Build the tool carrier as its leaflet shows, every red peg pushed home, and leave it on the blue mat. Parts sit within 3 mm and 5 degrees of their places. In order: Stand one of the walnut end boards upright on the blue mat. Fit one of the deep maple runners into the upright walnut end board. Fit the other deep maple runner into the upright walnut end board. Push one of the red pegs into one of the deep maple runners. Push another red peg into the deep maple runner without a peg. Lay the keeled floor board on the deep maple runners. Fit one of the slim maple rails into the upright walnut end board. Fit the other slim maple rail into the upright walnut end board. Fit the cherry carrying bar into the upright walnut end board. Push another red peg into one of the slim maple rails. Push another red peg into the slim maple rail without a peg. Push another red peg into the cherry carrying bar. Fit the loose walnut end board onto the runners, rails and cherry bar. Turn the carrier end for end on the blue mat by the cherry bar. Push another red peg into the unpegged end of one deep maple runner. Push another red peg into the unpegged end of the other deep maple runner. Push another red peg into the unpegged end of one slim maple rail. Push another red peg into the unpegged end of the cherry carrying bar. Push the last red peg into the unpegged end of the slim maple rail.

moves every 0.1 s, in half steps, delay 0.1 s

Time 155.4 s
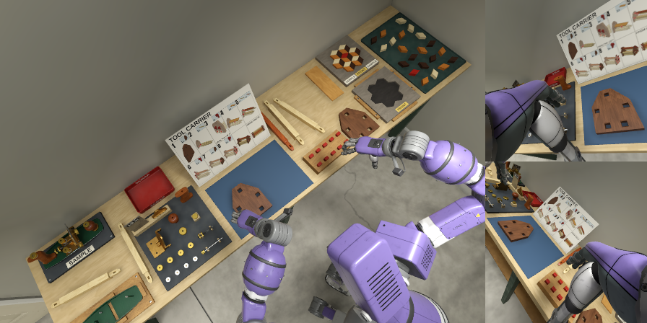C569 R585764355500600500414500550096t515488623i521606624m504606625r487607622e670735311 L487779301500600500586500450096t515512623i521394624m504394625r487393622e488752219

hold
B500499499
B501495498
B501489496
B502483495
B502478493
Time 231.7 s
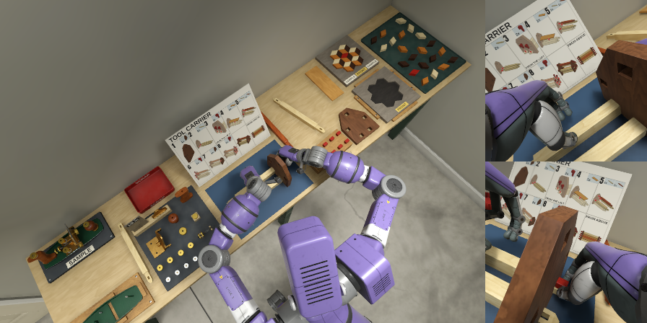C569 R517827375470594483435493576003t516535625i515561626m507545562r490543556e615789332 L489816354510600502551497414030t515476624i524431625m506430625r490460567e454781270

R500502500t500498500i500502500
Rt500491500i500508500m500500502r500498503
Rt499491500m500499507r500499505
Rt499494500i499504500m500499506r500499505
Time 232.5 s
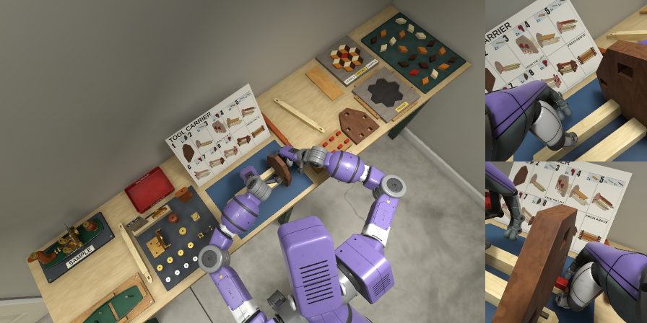C569 R518826376470594483435493576015t515526624i515568625m507544570r490541564e615788332 L489816354510600502551497414030t515476624i524431625m506430625r490460567e454781270

R555454529500502498500
R579454531501502494500m500500502
R601460526502502488500m500500502
R612468521502502486500
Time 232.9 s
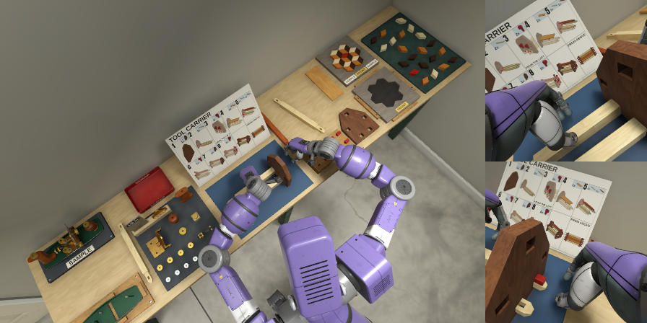C569 R530817381473595484436494576015t515526624i515568625m507543572r490541566e620783330 L489816354510600502551497414030t515476624i524431625m506430625r490460567e454781270

R613476516502502486500m500500502
R593494513500502488500
R558520508501500490500
R525532505
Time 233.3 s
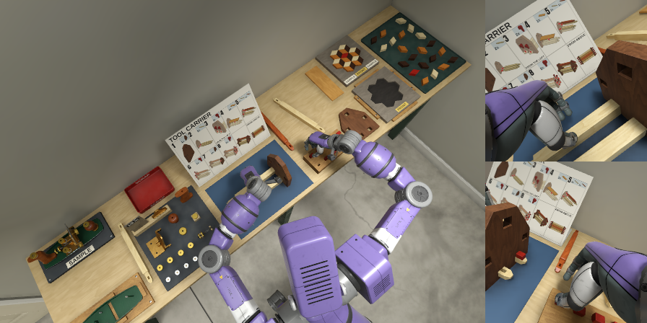C569 R552814385481597486437499577015t515526624i515568625m507543574r490541566e630776323 L489816354510600502551497414030t515476624i524431625m506430625r490460567e454781270

R508522501500500498500
hold
hold
R498500500
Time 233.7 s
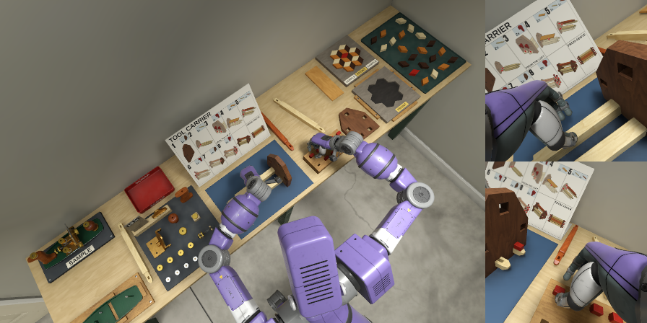C569 R554817385483597486437500577015t515526624i515568625m507543574r490541566e631776322 L489816354510600502551497414030t515476624i524431625m506430625r490460567e454781270

R498508502
R501522506
R503530506
R503530504
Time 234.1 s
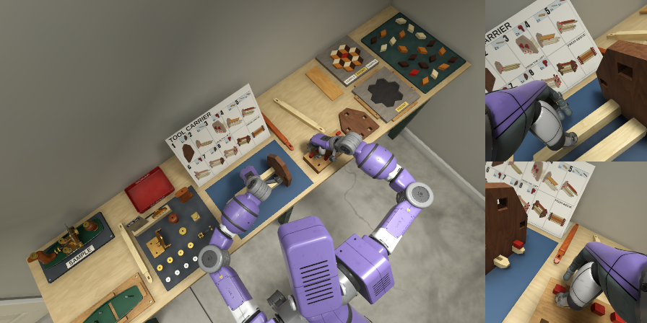C569 R554819385483597486436500577015t515526624i515568625m507543574r490541566e631776322 L489816354510600502551497414030t515476624i524431625m506430625r490460567e454781270

R500524500
R500514500
hold
hold
